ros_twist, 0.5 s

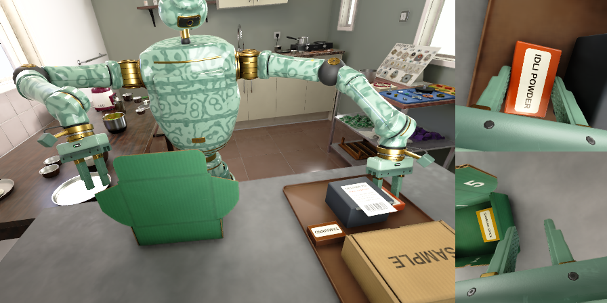R 556 -230 162, 35 17 -92, 1 -98 -18, 34. L 561 571 24, 28 -4 -96, 15 -99 8, 51. Base. Camera 1055 114 509, -87 1 -50, 5 100 -7

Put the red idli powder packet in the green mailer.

right_twist: {linear: {x: 0.000, y: 0.000, z: 0.000}, angular: {x: 0.00, y: 0.00, z: 0.00}}
right_gripper: {position: 0.034}
left_twist: {linear: {x: -0.004, y: 0.006, z: 0.185}, angular: {x: 0.00, y: 0.00, z: 0.00}}
left_gripper: {position: 0.050}
cmd_vel: {linear: {x: 0.000, y: 0.000}, angular: {z: 0.000}}
